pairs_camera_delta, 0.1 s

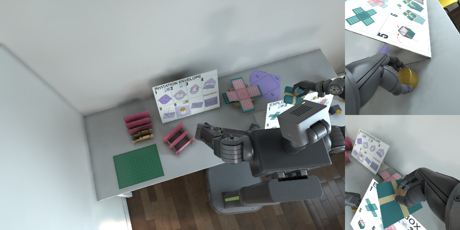R 681 -117 1306, -30 53 79, -52 -79 33, 16, tips 12 24 104, 20 51 105, 4 53 104, -8 36 47, -19 35 43. L 537 113 1565, 7 25 97, -67 73 -14, 41, tips 13 -12 105, 20 -65 105, 4 -66 105, -8 -33 50, -18 -33 45. Base. Camera 1556, -5 -36 -93

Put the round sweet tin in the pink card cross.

R: position x=+0 y=+0 z=+0 grip=-16 thumb thumb_x=+2 thumb_y=+20 thumb_z=-7 index index_x=-2 index_y=-8 index_z=-3 middle middle_x=+0 middle_y=-11 middle_z=-5 ring ring_x=+0 ring_y=+0 ring_z=+0 little little_x=+0 little_y=+0 little_z=+0 | L: position x=-10 y=-10 z=-31 grip=-15 thumb thumb_x=+4 thumb_y=-43 thumb_z=-17 index index_x=-2 index_y=+24 index_z=-6 middle middle_x=+0 middle_y=+23 middle_z=-8 ring ring_x=+0 ring_y=-1 ring_z=-1 little little_x=+0 little_y=-1 little_z=-1 | base forward=+0 left=+0 turn_left=+0.0
